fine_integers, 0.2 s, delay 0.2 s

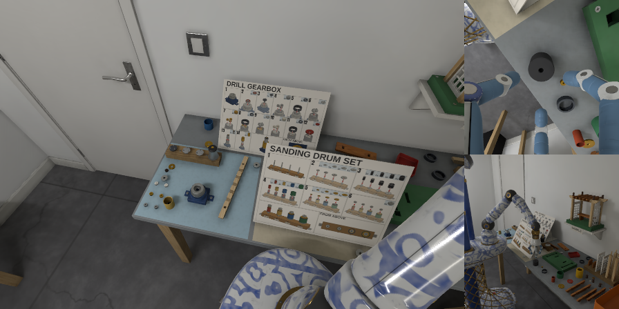R 323 -362 110, 0 0 -100, 51 -86 0, 62, tips 0 -39 147, 34 19 147, -34 19 147. Base. Camera 14 167 780, 61 13 -78, 20 -98 0
32327,-36236,10979,30263,8294,-33,6169,0,-3867,14652,3365,1919,14661,-3413,1915,14699,0,0,0

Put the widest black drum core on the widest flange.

32369,-36067,5094,30258,8300,-39,6173,0,-3793,14643,3369,1930,14655,-3408,1904,14706,-1,4,0
